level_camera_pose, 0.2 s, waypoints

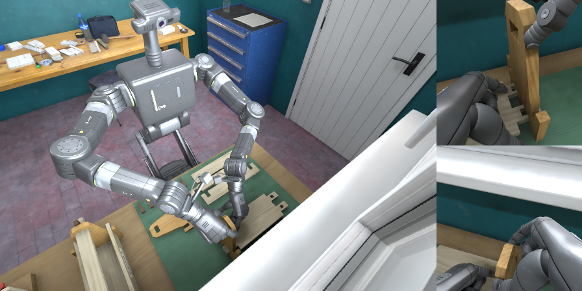R 41 676 251, 45 83 32, 59 0 -81, 36, tips 15 11 124, 15 79 125, 6 45 63, -10 43 56, -22 42 51. L 42 806 303, -42 85 -32, -60 0 80, 64, tips 15 7 125, 15 -100 125, 6 -44 67, -10 -43 59, -22 -41 53. Base. Camera 880, 1 75 66, 100 -1 0
R510669313545583532559500419036t500500500i500500500m500500500r500500500l500500500 L511701326458585468440500580064t500500500i500500500m500500500r500500500l500500500 B500500500

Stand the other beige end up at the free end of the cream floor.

R510669313545583533559500419021t500522497i501479496 L503701338457585469441500581064t500502500i499499499m500500506r500502505l501502505
